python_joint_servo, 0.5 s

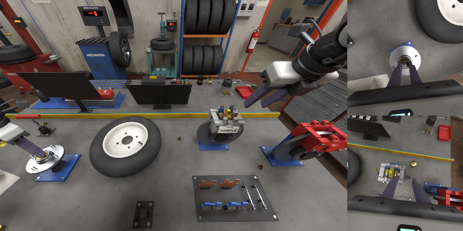R joints 120 65 -98 117 -90 86 52, 479 -291 1129, 43 0 -91, 1 -100 0, 50. L joints 62 84 -64 88 -92 88 -16, 396 554 940, 0 0 -100, -33 -95 0, 23. Torso joints 401. Base. Head 0 43. Camera 153 0 1375, 73 0 -68, 0 -100 0
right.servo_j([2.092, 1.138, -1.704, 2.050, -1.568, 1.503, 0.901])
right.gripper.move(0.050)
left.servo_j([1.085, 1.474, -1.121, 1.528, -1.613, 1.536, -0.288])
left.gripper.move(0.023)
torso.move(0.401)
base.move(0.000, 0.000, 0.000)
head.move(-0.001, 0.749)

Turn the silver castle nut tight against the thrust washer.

left.servo_j([1.051, 1.485, -1.091, 1.533, -1.602, 1.519, -1.356])
left.gripper.move(0.000)
